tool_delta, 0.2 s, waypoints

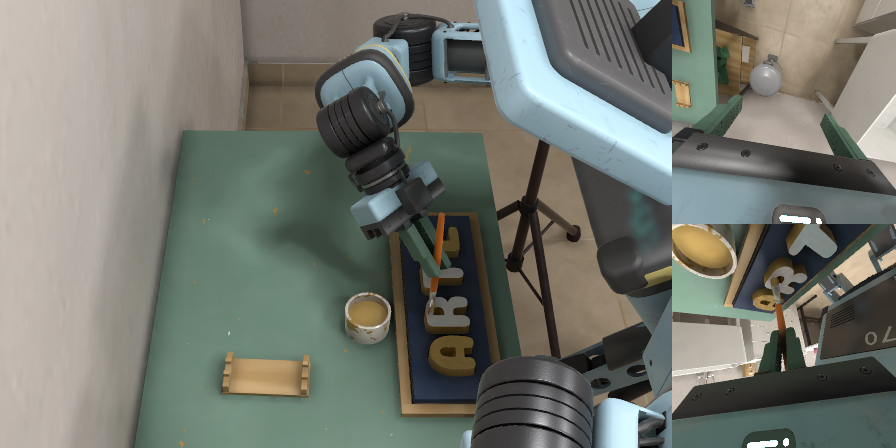R 143 885 752, 52 69 -51, 70 -1 71, 9. L 124 686 275, 0 100 0, 2 0 -100, 110. Base. Camera 1016, 1 73 68, 100 -2 0

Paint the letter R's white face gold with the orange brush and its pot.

R501499501499500500491 L500500500 B500500500
